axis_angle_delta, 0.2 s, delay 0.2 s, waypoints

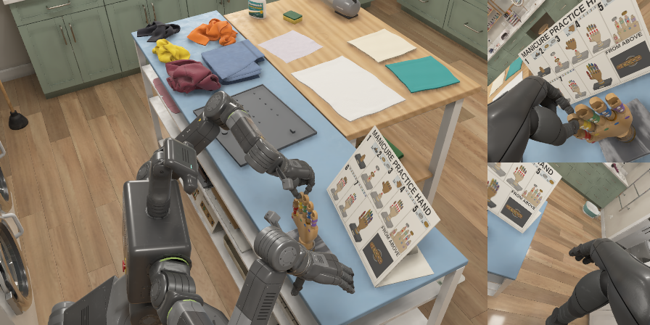R 412 -401 322, 0 0 -100, 100 0 0, 96, tips 15 -12 123, 21 106 124, 4 106 125, -13 107 122, -28 104 102. L 488 -49 246, 6 2 -100, -98 -21 -6, 2, tips 16 -36 124, 16 -62 125, 7 -45 63, -10 -43 56, -22 -42 50. Base. Camera 145 -986 1296, 14 72 -68, 97 -24 -5

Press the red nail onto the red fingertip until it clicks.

right position: 0.0 0.0 0.0; rotation: -0.57 0.82 -0.05 0.3; thumb: 0.0 0.0 0.0
left position: 0.0 0.0 2.0; gripper: 0.7; thumb: 0.0 0.4 0.0; index: -0.1 0.0 0.0; middle: 0.0 0.1 1.1; ring: 0.0 0.3 1.0; little: 0.1 0.3 0.9
base: 0.0 0.0 0.0
